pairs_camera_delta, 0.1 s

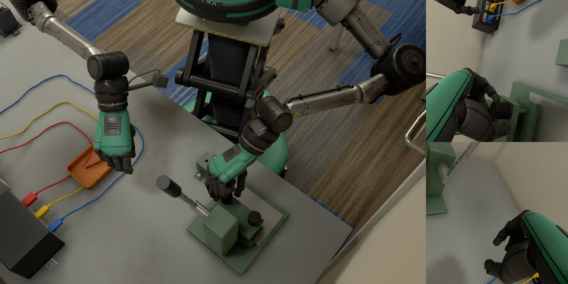R -184 43 906, 4 55 84, 0 84 -55, 14, tips 15 27 124, 15 67 125, 6 44 74, -9 40 66, -21 39 59. L 31 117 915, 7 83 55, 97 -17 14, 20, tips 16 -22 125, 15 -71 125, 6 -44 72, -10 -40 65, -22 -40 58. Base. Camera 958, -4 -49 -87

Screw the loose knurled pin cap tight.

R: position x=+0 y=+0 z=+0 grip=-1 thumb thumb_x=+0 thumb_y=+0 thumb_z=+0 index index_x=+0 index_y=+0 index_z=+0 middle middle_x=+0 middle_y=+0 middle_z=+0 ring ring_x=+0 ring_y=+0 ring_z=+0 little little_x=+0 little_y=+0 little_z=+0 | L: position x=-2 y=+2 z=-3 rotation rx=-1.7 ry=-13.0 rz=-23.1 grip=-1 thumb thumb_x=+0 thumb_y=+0 thumb_z=+0 index index_x=+0 index_y=+1 index_z=+0 middle middle_x=+0 middle_y=+0 middle_z=+1 ring ring_x=+0 ring_y=+0 ring_z=+1 little little_x=+0 little_y=+0 little_z=+0 | base forward=+0 left=+0 turn_left=+0.0
